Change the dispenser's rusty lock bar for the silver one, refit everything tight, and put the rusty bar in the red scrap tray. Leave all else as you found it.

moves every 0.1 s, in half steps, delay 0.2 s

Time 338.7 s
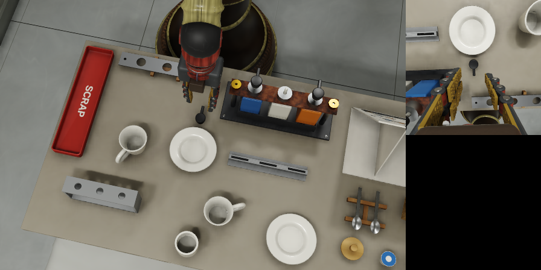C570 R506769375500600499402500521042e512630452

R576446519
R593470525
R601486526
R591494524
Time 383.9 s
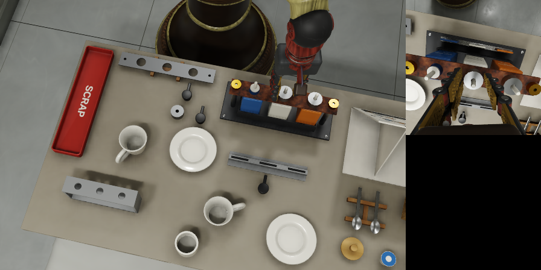C570 R558769380500600500600500501043e537629456

R500496502500530500500
R500496502500560500500
R500496502500588500500
R500496502500606500500
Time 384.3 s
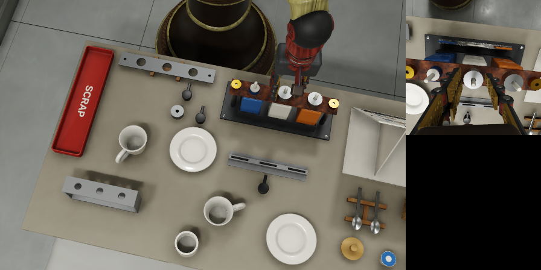C570 R558769380500600500598500480043e538630456

R500496502500614500500
R500496502498616500500
R500496502498616500500
R499496504500614500500
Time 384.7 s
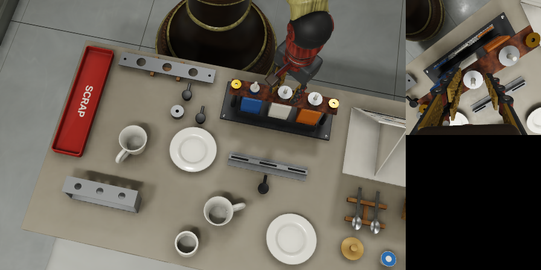C570 R558769379500600500555500417043e537630456

R499496504500614500500
R498496502500616500500
R497496504500616500500
R497496504500616500500
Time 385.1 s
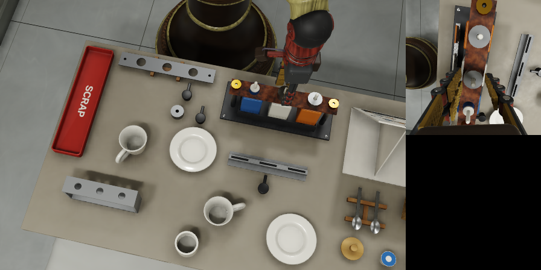C570 R558769379500600500486500401043e537630456

R499496504500616500500
R499496504500614498500
R499496504500614498500
R499496504500616500500
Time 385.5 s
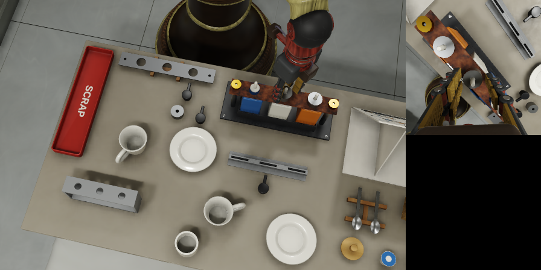C570 R558769379500600500417500444043e537630456

R499496504500616500500
R501498504500616500500
R499498504500616500500
R499496504500614500500
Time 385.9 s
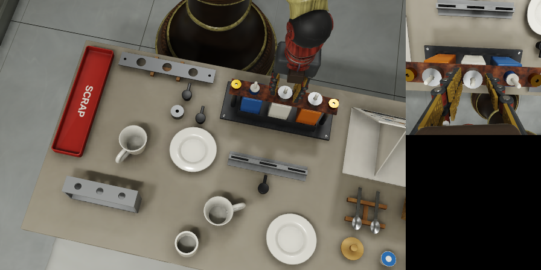C570 R558769380500600500406500533043e537629456

R499496504500614500500
R501496504500616500500
R502496502500616500500
R500496502500616500500
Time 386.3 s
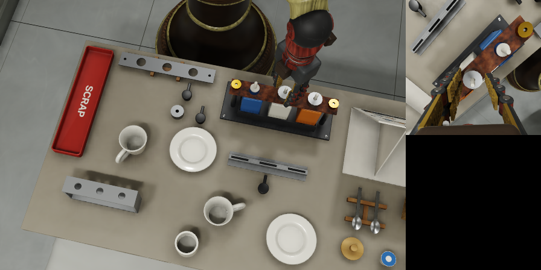C570 R558769380500600500451500587043e537629456

R500496502498614500500
R499496504498610500500
R501496504500590500500
R499496504500564498485
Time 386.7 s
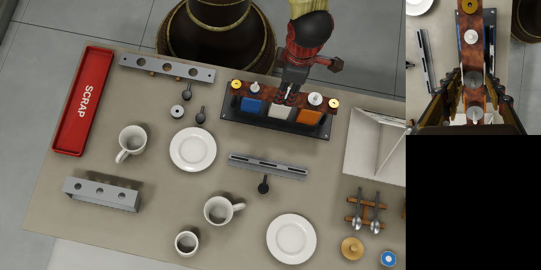C570 R558769380500600500531500595043e537630456

R500496502500534500500
hold
hold
hold
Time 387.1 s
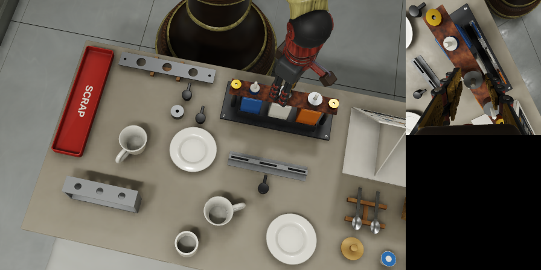C570 R558769380500600500565500576043e537630456

hold
hold
hold
hold
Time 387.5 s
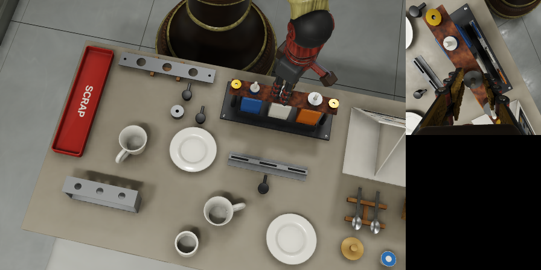C570 R558769380500600500565500576034e537630456

hold
hold
hold
R499498504500470500500
R499498504500438500500
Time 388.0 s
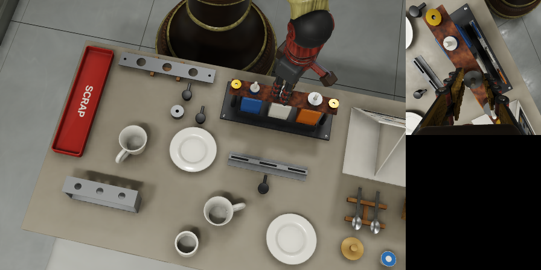C570 R558769380500600500565500576034e537630456

R499498504500410500500
R499498504500394500500
R500496502500386500500
R500496502500384500500
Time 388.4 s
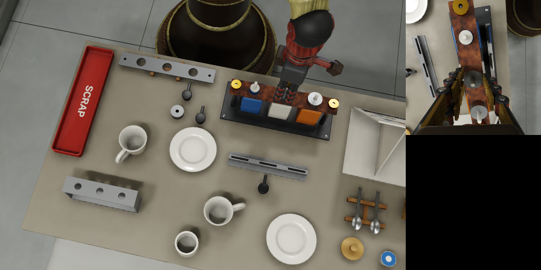C570 R558769380500600500523500597033e538630456

R499496504500384500500
R499496504500386500500
R499496504500386500500
R500496502500384500500
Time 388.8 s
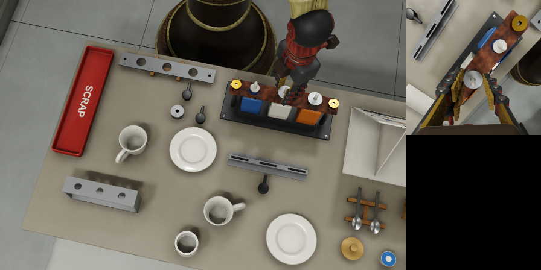C570 R558769380500600500444500583033e537630456

R499496504500384500500
R499496504500384500500
R499496504500384500500
R499496504500384500500
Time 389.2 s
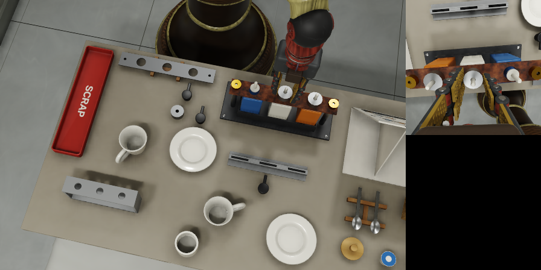C570 R558769379500600500400500504033e537629457

R499496504500384500500
R499496504500384500500
R499496504500386500500
R499496504500386500500
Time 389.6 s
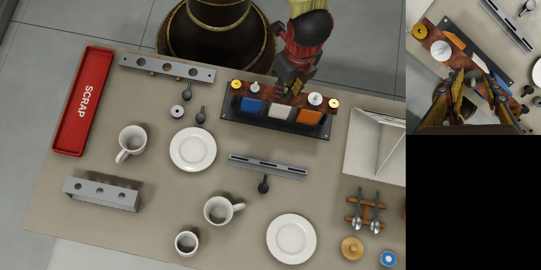C570 R558769379500600500423500436033e537629457

R499496504500384500500
R499496504500384502500
R499496504500384502500
R499496504500384500500
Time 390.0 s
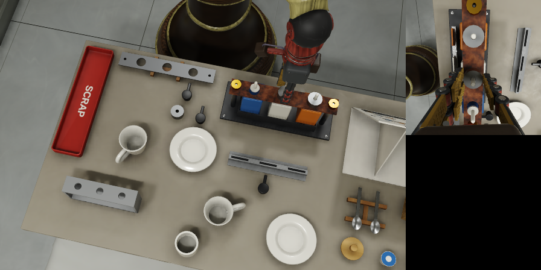C570 R558769379501600500495500400033e537629457

R499496504500384500500
R499496504500384500500
R499496504500384500500
R499496504500390500500
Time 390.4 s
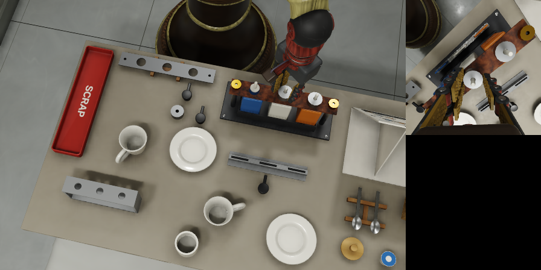C570 R558768379500600500570500429033e537630457

R499498504498410500500
R499498504498436500510
R499498504500466500509
hold
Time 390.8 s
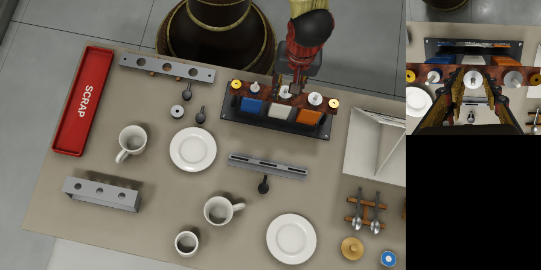C570 R558768380500600500600500492033e537630457

hold
hold
R500494502
R500494502498504500500
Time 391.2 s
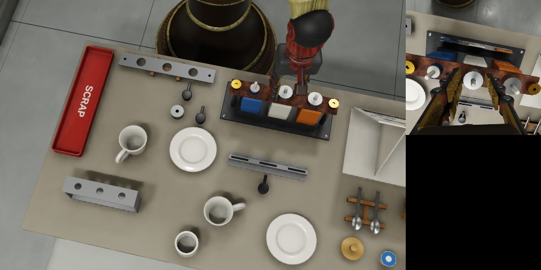C570 R558769380500600500600500501043e537630456

R500496502500530500500
R500496502500560500500
R500496500500588500500
R500496502500606500500
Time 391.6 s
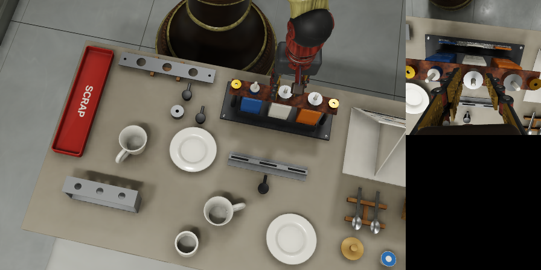C570 R558769380500600500599500487043e537630457

R500496502500614500500
R500496502500616500500
R500496502500616500500
R499496504500616500500
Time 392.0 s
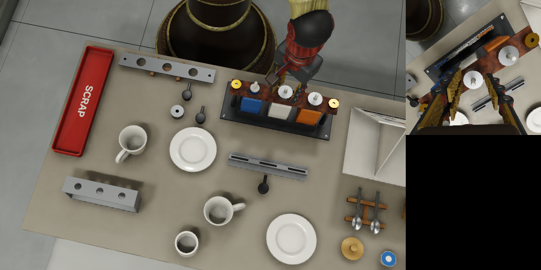C570 R558769379500600500564500423043e537630456

R497496504500614500500
R497496504500614500500
R498496502500616500500
R500496502500616500500
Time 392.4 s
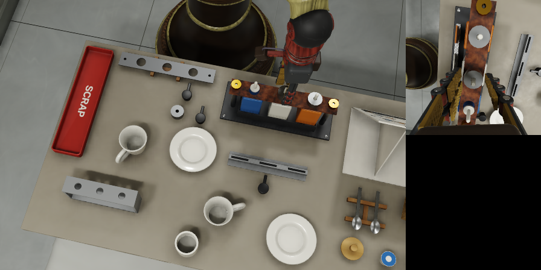C570 R558769380500600500476500403043e537630457

R499496504500616500500
R499496504500614500500
R499496504500614500500
R499496504500616500500
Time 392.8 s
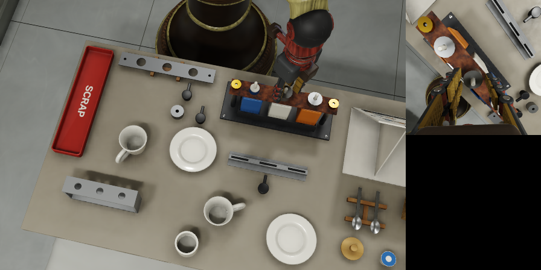C570 R558769379500600500417500444043e537630457

R499496504500616500500
R499496504500616500500
R499496504500616500500
R501496504500614500500
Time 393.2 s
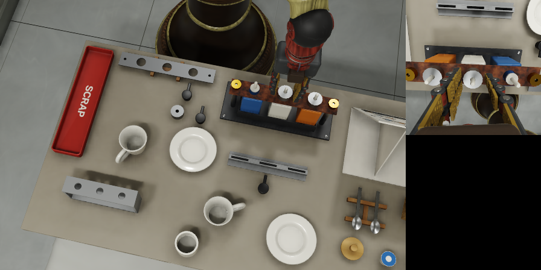C570 R558768380500600500403500523043e537630457

R501496504500614500500
R502496502498616500500
R500496502498616500500
R499496504500616498500
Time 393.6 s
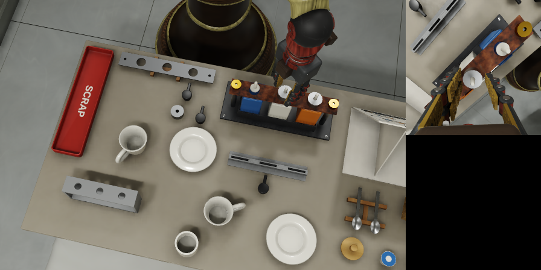C570 R558768380500600500451500587043e537630457

R499496504500616498500
R500498502500610500500
R500496502500588500500
R502496502500564500500
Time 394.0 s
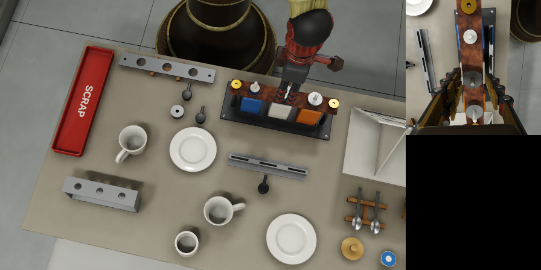C570 R558768380500600500532500595043e537630457

R500496502500534500500
Re508492481
R499496504
R499496504498500500485
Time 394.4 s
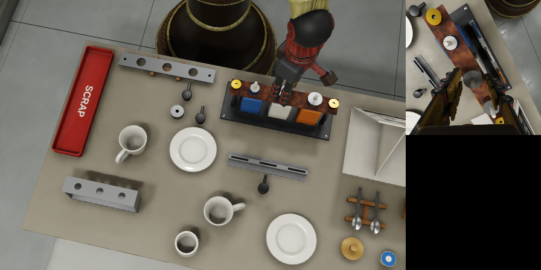C570 R558769380500600500565500576043e537630457

Re507498483
hold
hold
hold
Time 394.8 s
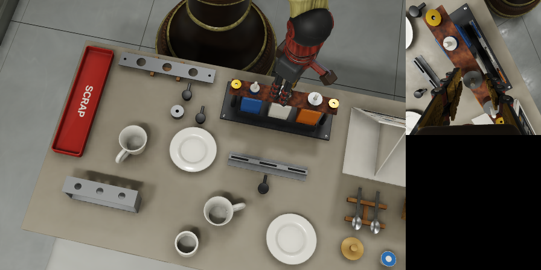C570 R558768380500600500565500576043e537629456

hold
hold
hold
hold
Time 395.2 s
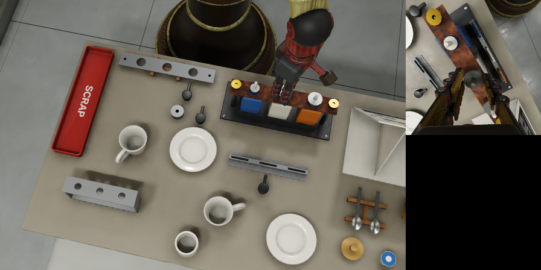C570 R558768380500600500565500576034e537628456

hold
R499496504500470500500
R499496504500438500500
R499496504500410500500
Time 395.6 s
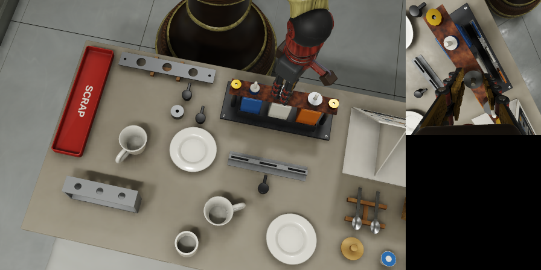C570 R558768380500600500560500580034e537628456

R499496504500394500500
R499496504500386500500
R499494504500384502500
R499494504500384502500
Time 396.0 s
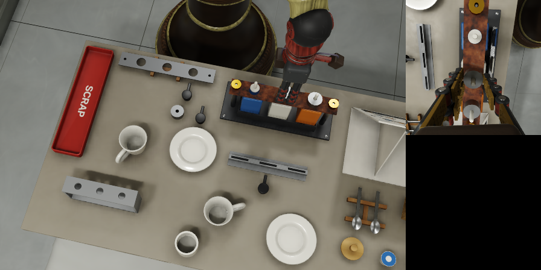C570 R558768380501600500502500600034e537628456

R499494504500384500500
R499494504500384500500
R499494504500386500500
R499494504500386500500
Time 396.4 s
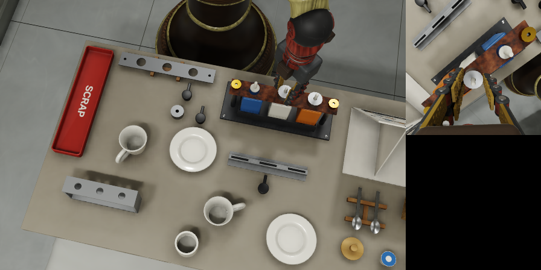C570 R558768380500600500421500561034e537628456

R499494504500384500500
R499494504500384500500
R499494504500384500500
R499494504500384500500
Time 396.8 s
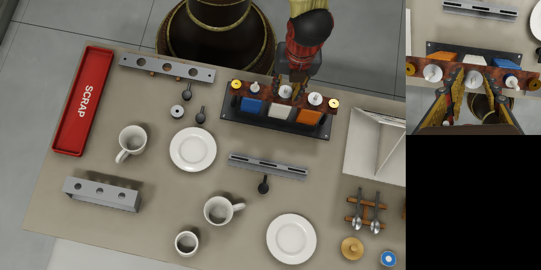C570 R558768380500600500400500494034e537628456

R499494504500384500500
R499494504500384500500
R499494504500384500500
R499494504500386500500
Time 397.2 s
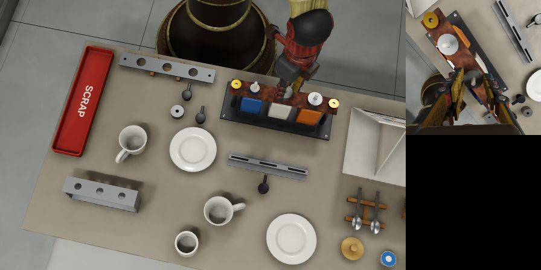C570 R558768380500600500438500422034e537628456

R499494504500386500500
R499492504500384500500
R499492504498384500500
R499492504498384500500
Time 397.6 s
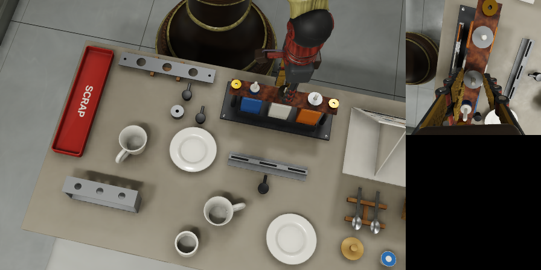C570 R558768379500600500525500403034e537629456

R499492504498384500500
R499492504498384500500
R499494504500390500500
R500498502500410500500
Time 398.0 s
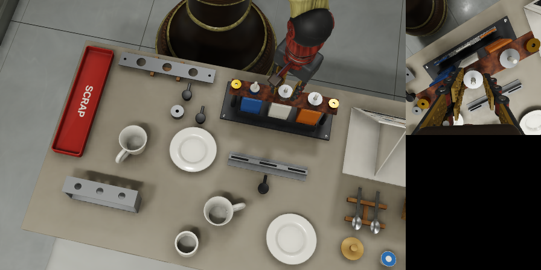C570 R558767380500600500583500445034e537628457

R500498502500436500500
R500496502500466500500
hold
Re507498487
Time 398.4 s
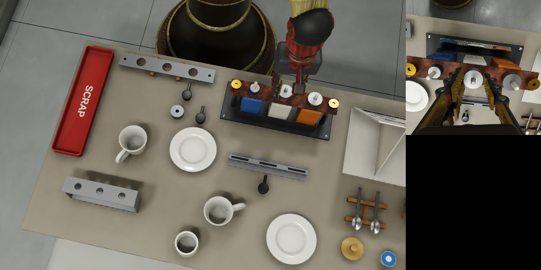C570 R558768380500600500600500499034e537629456

hold
hold
R500488502
R499478504
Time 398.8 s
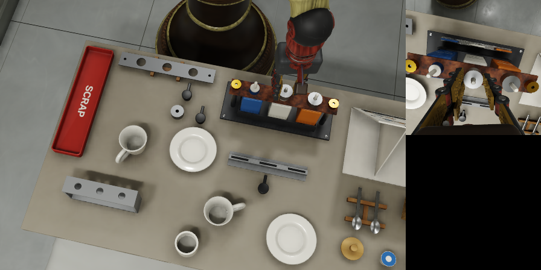C570 R558767380500600500600500501034e537628456

R499462504
R499450504500502500500
R500446500500514500500
R496454497500528500500
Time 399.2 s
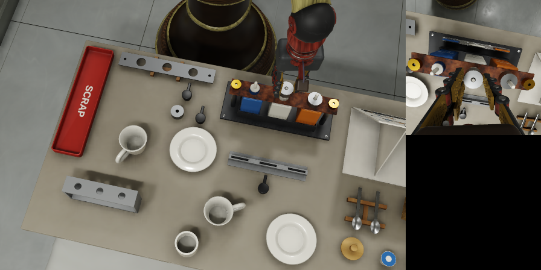C570 R558763380500600500600500501034e537626458

R487470483500540500500
R478484467500548500500
R466494446500564500500
R459496432500580500500
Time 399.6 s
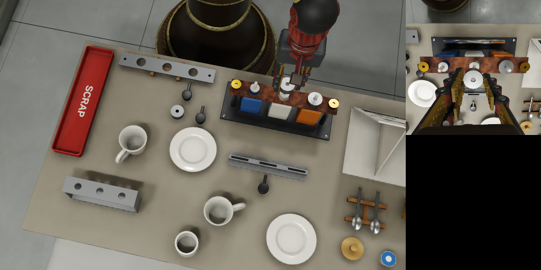C570 R556755376500600500597500474034e535624459

R451496421500594500500
R446496414498602502500
R444496411498606502500
R444498413498608502500
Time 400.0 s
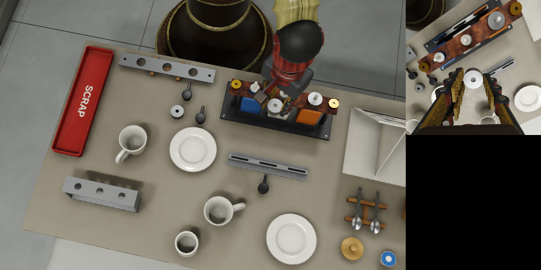C570 R548755362501600501569500428034e532629452

R449504418498608500500
R454514425498606500500
R463532441498606502500
R472550456498608502500
